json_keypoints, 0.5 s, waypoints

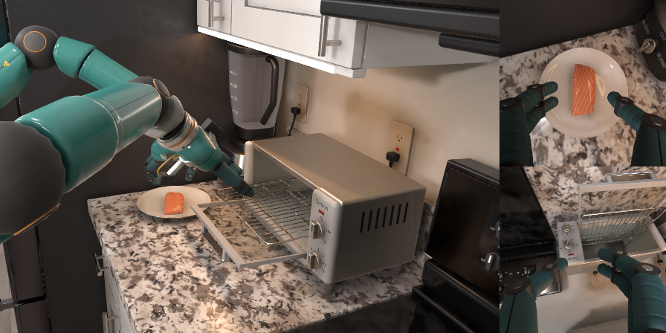R 589 -149 259, 71 15 -69, -7 99 13, 40, tips 0 -29 145, 12 28 146, -12 28 146. L 599 280 100, 17 49 -86, 94 -33 0, 68, tips 0 43 146, 12 -41 147, -12 -42 147. Camera 261 -841 587, 42 83 -36, 90 -44 4
{"right": {"points": [503.3, -166.3, 341.3, 591.1, -178.5, 255.1, 586.7, -119.2, 263.0], "thumb": [0.0, -29.2, 145.3], "index": [11.5, 28.0, 146.5], "middle": [-11.5, 27.9, 146.3]}, "left": {"points": [578.7, 221.3, 203.0, 640.7, 265.3, 100.3, 558.0, 294.3, 100.2], "thumb": [0.0, 43.0, 145.7], "index": [11.5, -41.5, 146.6], "middle": [-11.5, -41.8, 146.5]}}

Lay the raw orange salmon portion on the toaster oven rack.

{"right": {"points": [503.3, -166.0, 340.9, 591.1, -178.3, 254.6, 586.7, -118.8, 262.6], "thumb": [0.0, -29.4, 145.2], "index": [11.5, 26.9, 146.5], "middle": [-11.5, 27.3, 146.3]}, "left": {"points": [596.3, 266.1, 169.6, 649.3, 286.9, 55.1, 565.6, 314.6, 55.3], "thumb": [0.0, 43.3, 145.7], "index": [11.5, -41.8, 146.6], "middle": [-11.5, -42.2, 146.3]}}
